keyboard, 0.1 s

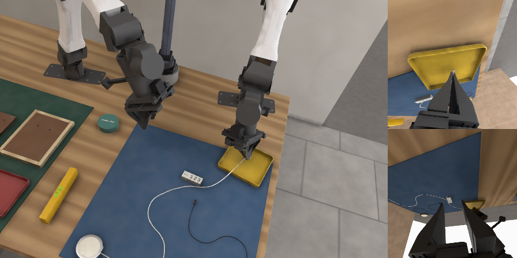R -54 650 581, 43 87 -24, 40 5 91, 40. L 237 740 554, -1 90 -44, 71 -30 -64, 3. Camera 1621, 8 75 65, 99 -11 0

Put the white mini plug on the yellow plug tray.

L> f2 x3
